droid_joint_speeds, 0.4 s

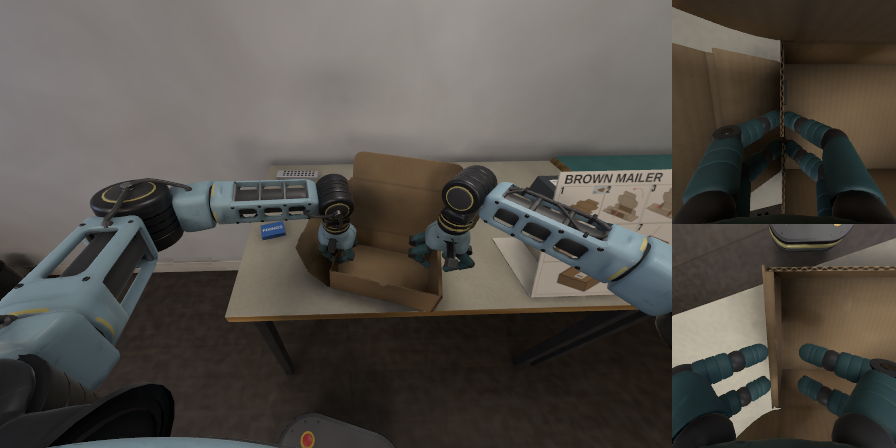R joints 82 32 -87 90 82 -90 -32, 505 -123 76, 0 -3 -100, 0 100 -3, 26, tips 19 -21 109, 19 21 109, -19 21 109, -19 -21 109. L joints 80 35 -91 100 -108 80 -25, 500 110 46, 17 0 -99, -2 -100 0, 0, tips 18 5 130, 19 -9 130, -19 -7 130, -19 7 130. Torso joints 631. Base. Camera 131 20 552, 67 18 -72, 25 -97 0

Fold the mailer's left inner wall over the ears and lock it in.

[0.01, -0.31, 0.05, -0.20, 0.00, -0.04, 0.12, 0.77, 0.000, 0.000, 0.000, 0.000, 0.000, 0.000, 0.000, 0.000, 0.000, 0.000, 0.000, 0.000, 0.00, -0.01, 0.00, 0.00, 0.00, 0.00, 0.00, 1.00, 0.000, 0.000, 0.000, 0.000, 0.000, 0.000, 0.000, 0.000, 0.000, 0.000, 0.000, 0.000, 0.000, 0.000, 0.000, 0.000]
